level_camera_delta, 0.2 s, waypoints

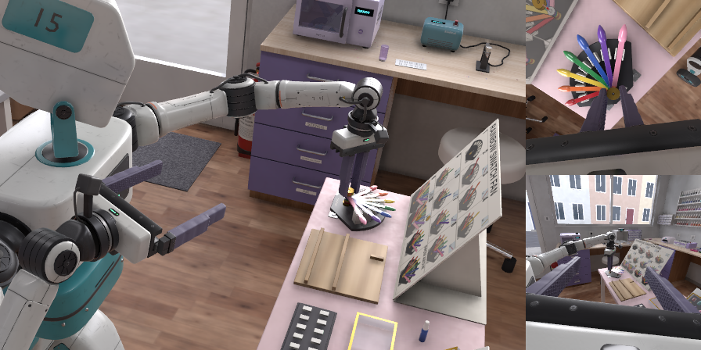R -66 612 906, 61 7 79, 78 12 -62, 128. L 297 908 1404, 0 100 0, -85 0 -52, 25. Base. Camera 963, 5 53 84, 100 -9 0

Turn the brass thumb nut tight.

R500500500 L500499499500554500475 B500500500
